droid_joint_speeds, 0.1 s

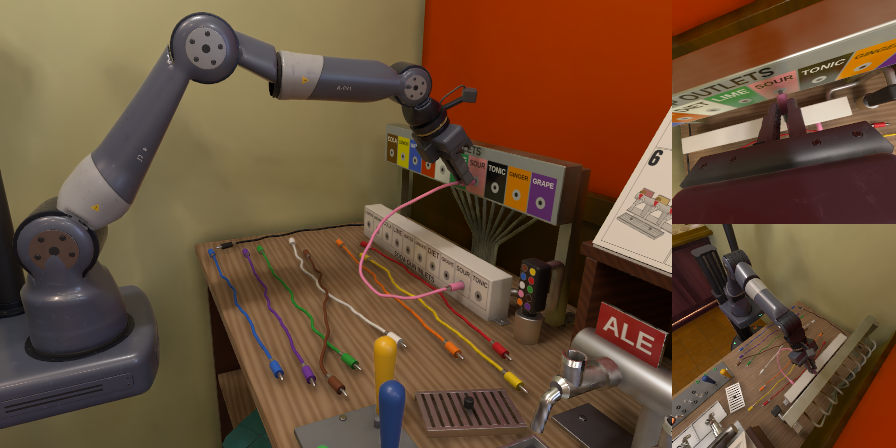R joints 8 45 49 6 48 -9, 763 -78 1122, 62 -1 -78, -1 -100 0, 13. Torso joints 518. Base. Camera 164 -813 1335, 38 86 -32, 91 -41 0

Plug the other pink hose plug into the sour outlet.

[0.00, 0.14, -0.22, 0.01, 0.03, -0.02, 1.00, 0.000, 0.000, 0.000, 0.00]
